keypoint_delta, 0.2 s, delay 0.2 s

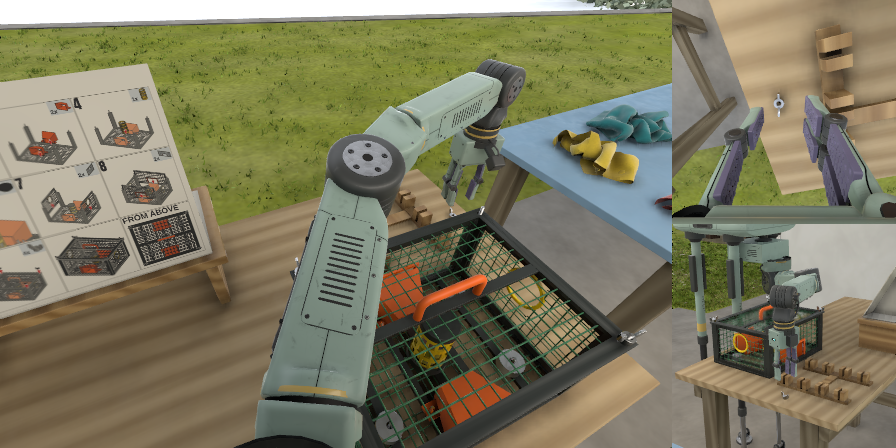R 286 463 584, 0 100 -1, -98 0 -19, 43. Base. Head -24 44. Camera 551, 0 69 72, 100 0 0

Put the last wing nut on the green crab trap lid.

R507513506500499504500500503 B500500500 E499500
